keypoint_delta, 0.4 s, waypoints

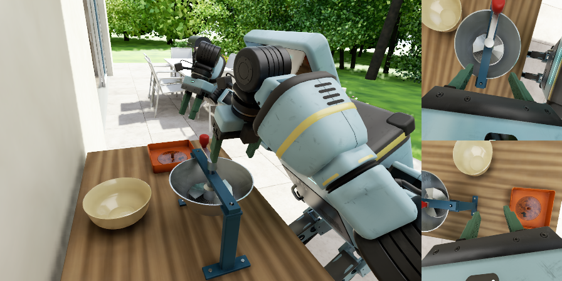R -69 274 784, -31 91 -27, -62 2 79, 51. L 60 254 468, -12 94 32, 94 1 34, 78. Base. Camera 544, 2 43 90, 100 -4 0

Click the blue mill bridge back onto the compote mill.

R500500500 L522489475501500499501500499 B500500500
